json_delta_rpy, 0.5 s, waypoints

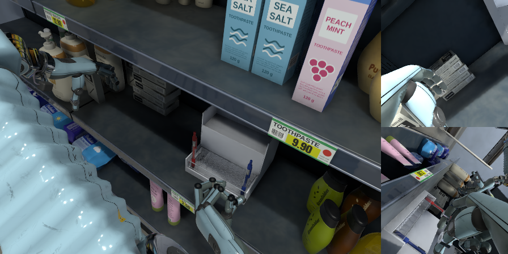R 438 -381 509, 100 0 -5, 0 100 -3, 34, tips 16 64 127, 25 115 127, 6 115 127, -10 63 72, -20 60 62. L 435 85 555, 0 0 -100, -100 0 0, 108, tips 16 -23 126, 25 -155 127, 6 -155 127, -11 -156 122, -28 -156 103. Camera 100 -531 1041, 57 46 -68, 64 -77 3

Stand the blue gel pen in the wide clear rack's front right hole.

{"right": {"position": {"x": -33.1, "y": 1.0, "z": 8.5}, "rotation": {"roll": 0.0, "pitch": 0.5, "yaw": 0.2}, "grip": 0.33, "thumb": {"thumb_x": 0.1, "thumb_y": -1.7, "thumb_z": -0.1}, "index": {"index_x": 0.0, "index_y": 0.8, "index_z": 0.0}, "middle": {"middle_x": 0.0, "middle_y": 0.8, "middle_z": 0.0}, "ring": {"ring_x": 0.6, "ring_y": -0.6, "ring_z": -1.0}, "little": {"little_x": 0.5, "little_y": 0.4, "little_z": -0.3}}, "left": {"position": {"x": -0.6, "y": 0.7, "z": -0.1}}}
